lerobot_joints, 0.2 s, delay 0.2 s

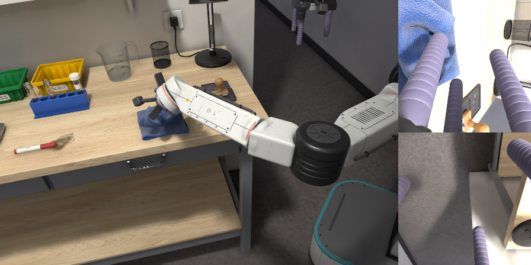R joints 137 22 79 104 99 107 -137, 434 24 1111, 0 0 -100, 0 100 0, 116. L joints 109 74 73 84 -43 -48 -111, 763 453 996, 70 -44 -56, 50 -26 83, 54. Torso joints 635. Camera 97 1112 1605, 48 -61 -64, -83 -56 -9
{"right_j1.pos": 136.7, "right_j2.pos": 22.5, "right_j3.pos": 78.8, "right_j4.pos": 104.4, "right_j5.pos": 99.3, "right_j6.pos": 106.9, "right_j7.pos": -137.2, "right_grip.pos": 100, "left_j1.pos": 108.6, "left_j2.pos": 73.8, "left_j3.pos": 72.7, "left_j4.pos": 83.7, "left_j5.pos": -43.3, "left_j6.pos": -48.1, "left_j7.pos": -111.3, "left_grip.pos": 47, "t1.pos": 634.6}

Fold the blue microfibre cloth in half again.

{"right_j1.pos": 136.8, "right_j2.pos": 22.4, "right_j3.pos": 78.8, "right_j4.pos": 104.3, "right_j5.pos": 99.3, "right_j6.pos": 106.9, "right_j7.pos": -137.3, "right_grip.pos": 100, "left_j1.pos": 117.4, "left_j2.pos": 70.6, "left_j3.pos": 64.5, "left_j4.pos": 89.1, "left_j5.pos": -66.3, "left_j6.pos": -46.5, "left_j7.pos": -75.6, "left_grip.pos": 38, "t1.pos": 633.8}
